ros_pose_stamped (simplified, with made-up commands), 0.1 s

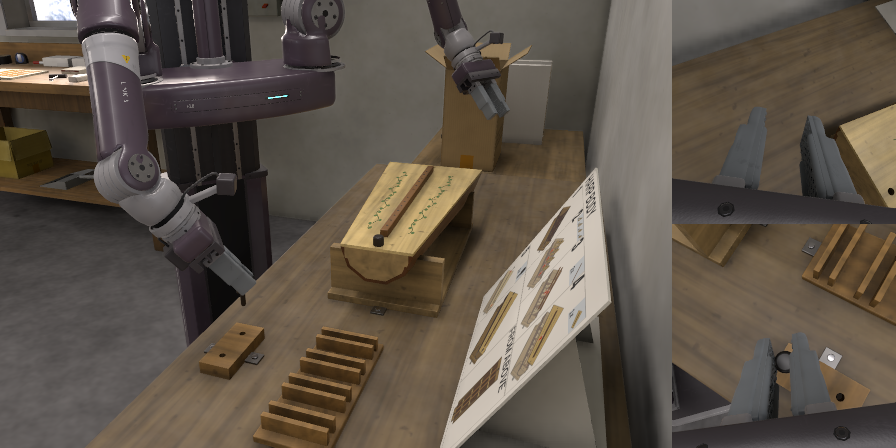R 460 -111 110, 8 59 -80, 99 -12 1, 15. L 196 571 235, 69 10 -72, 15 -99 0, 30. Base. Camera 1191 -296 516, -83 39 -40, 43 90 -2
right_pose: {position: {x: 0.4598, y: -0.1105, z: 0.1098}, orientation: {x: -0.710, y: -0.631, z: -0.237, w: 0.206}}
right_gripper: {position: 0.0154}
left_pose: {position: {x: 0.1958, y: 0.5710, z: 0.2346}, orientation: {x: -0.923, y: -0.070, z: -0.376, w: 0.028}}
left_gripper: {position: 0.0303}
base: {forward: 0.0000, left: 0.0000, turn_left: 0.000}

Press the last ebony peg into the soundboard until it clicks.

right_pose: {position: {x: 0.4483, y: -0.0901, z: 0.1622}, orientation: {x: -0.707, y: -0.632, z: -0.235, w: 0.212}}
right_gripper: {position: 0.0004}
left_pose: {position: {x: 0.1954, y: 0.5712, z: 0.2346}, orientation: {x: -0.923, y: -0.070, z: -0.376, w: 0.028}}
